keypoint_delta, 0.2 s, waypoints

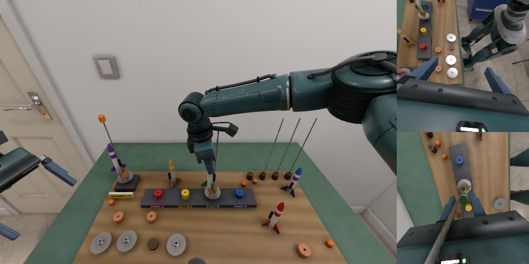R 38 377 355, 23 97 1, 3 1 -100, 34. L -324 318 189, 69 70 -19, -26 -1 -97, 110. Base. Head 0 35. Camera 577, 0 57 82, 100 0 0

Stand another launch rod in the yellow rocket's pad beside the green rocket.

R500473500 L500500500 B500500500
